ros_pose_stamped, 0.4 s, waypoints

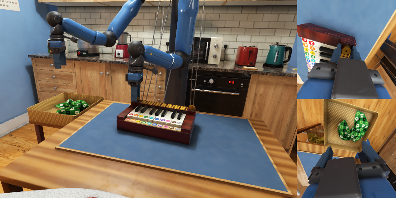R 623 -160 227, 0 0 -100, -50 -87 0, 94. L 400 222 108, 0 0 -100, -78 -62 -1, 34. Base. Camera 886 913 401, -60 -73 -33, -78 63 3
right_pose: {position: {x: 0.6225, y: -0.1599, z: 0.2272}, orientation: {x: 0.966, y: -0.260, z: -0.002, w: 0.001}}
right_gripper: {position: 0.0940}
left_pose: {position: {x: 0.3996, y: 0.2221, z: 0.1084}, orientation: {x: -0.900, y: 0.435, z: -0.001, w: 0.003}}
left_gripper: {position: 0.0336}
base: {forward: 0.0000, left: 0.0000, turn_left: 0.000}

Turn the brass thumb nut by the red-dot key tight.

right_pose: {position: {x: 0.6227, y: -0.1598, z: 0.2271}, orientation: {x: 0.966, y: -0.260, z: -0.002, w: 0.001}}
left_pose: {position: {x: 0.3996, y: 0.2223, z: 0.1085}, orientation: {x: -1.000, y: -0.015, z: 0.001, w: 0.003}}
